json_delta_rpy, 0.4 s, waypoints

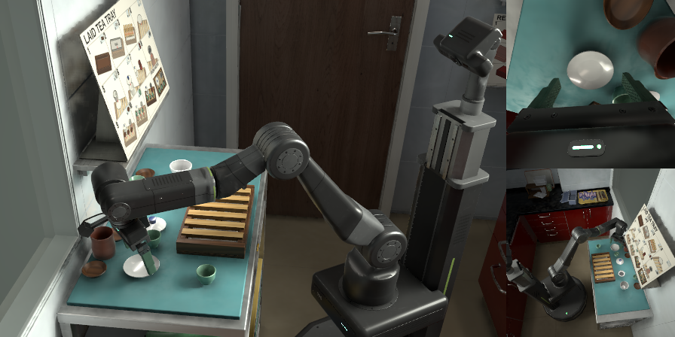R 659 -134 55, -20 -4 -98, 18 -98 0, 104. Base. Camera 884 890 927, -39 -76 -52, -90 44 2

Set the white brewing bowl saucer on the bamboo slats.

{"arm": {"position": {"x": -1.3, "y": -0.5, "z": -25.3}, "rotation": {"roll": 0.0, "pitch": -0.1, "yaw": -0.1}}}
